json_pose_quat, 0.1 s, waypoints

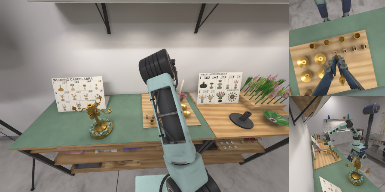R 526 -61 124, -17 0 -99, -5 100 0, 7. Base. Camera 5 131 677, 76 -3 -64, -4 -100 0
{"arm": {"position": [0.526, -0.061, 0.124], "rotation": [0.084, 0.026, -0.996, 0.000], "gripper": 0.007}, "base": [0.000, 0.000, 0.000]}

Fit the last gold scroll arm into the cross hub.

{"arm": {"position": [0.531, -0.021, 0.166], "rotation": [0.083, 0.135, -0.987, 0.011], "gripper": 0.000}}
